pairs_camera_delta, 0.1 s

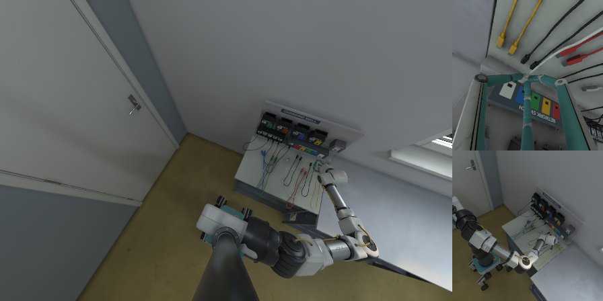R 702 104 1174, 14 -19 97, -95 -30 8, 4, tips 0 -17 197, 2 2 199, -4 2 200. Base. Camera 1943, -1 -42 -91

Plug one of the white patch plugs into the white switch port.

position x=+9 y=+0 z=-1 rotation rx=-0.1 ry=+0.1 rz=-0.1 grip=+51 thumb thumb_x=+0 thumb_y=+30 thumb_z=-12 index index_x=-40 index_y=-25 index_z=-28 middle middle_x=+43 middle_y=-25 middle_z=-29 | base forward=+0 left=+0 turn_left=+0.0
